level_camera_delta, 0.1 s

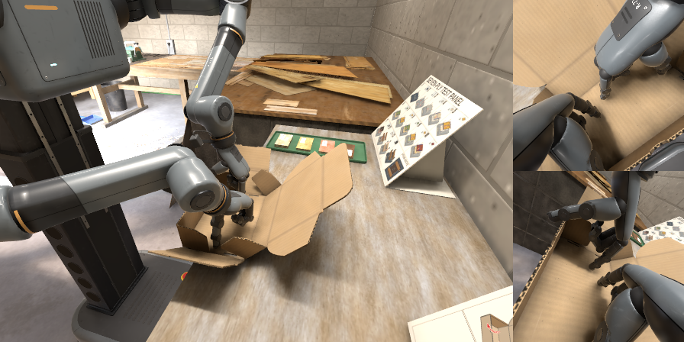R -57 439 436, 1 100 0, 58 -1 82, 71, tips 16 -12 121, 29 107 123, 6 44 75, -13 40 67. L -90 413 551, -41 91 9, -88 -42 21, 73, tips 16 16 120, 29 -102 125, 6 -44 75, -13 -40 67. Base. Camera 454, 0 53 85, 100 0 0

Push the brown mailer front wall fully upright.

R501506500502500500485t502504501i500504498m500500499r500500500 L500509501501500502485t502492503i501495499m500500500r500501500 B500500500
